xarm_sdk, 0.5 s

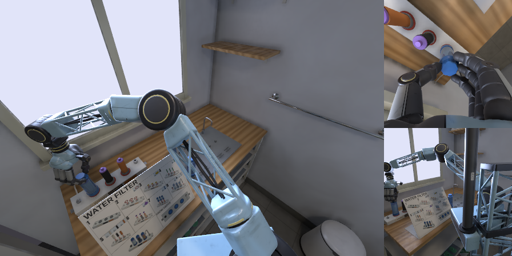R 468 688 1015, -6 1 -100, -96 28 6, 34, tips 0 -26 175, 30 20 176, 0 31 179, -30 19 176. Base. Camera 25 195 1637, 76 -8 -64, -10 -99 0
arm.set_servo_cartesian([468.5, 687.6, 1015.4, 176.4, -0.5, -106.4])
arm.set_gripper_position(190)
arm.move_thumb(0.0, -26.1, 175.2)
arm.move_index(30.3, 19.9, 176.3)
arm.move_middle(0.0, 31.3, 178.6)
arm.move_ring(-30.3, 19.3, 176.2)
base.move(0.0, 0.0, 0.0)

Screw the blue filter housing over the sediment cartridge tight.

arm.set_servo_cartesian([466.2, 686.9, 1016.1, 176.5, -0.3, -157.5])
arm.set_gripper_position(106)
arm.move_thumb(0.0, -17.3, 172.3)
arm.move_index(30.3, 20.0, 176.2)
arm.move_middle(0.0, 18.4, 175.7)
arm.move_ring(-30.3, 18.7, 176.1)
base.move(0.3, 0.0, 0.0)
